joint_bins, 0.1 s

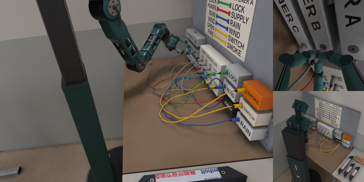R joints -31 19 106 -5 -89 83, 580 168 137, 77 -36 -52, 7 -77 63, 11, tips 0 -16 152, 8 5 150, -14 8 153. Torso joints 677. Base. Camera -55 -872 605, 21 83 -52, 94 -31 -11

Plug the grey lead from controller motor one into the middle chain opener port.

129 129 126 128 129 127 0 128 129 128 128 128 128 128 128 128 128 128 128 128
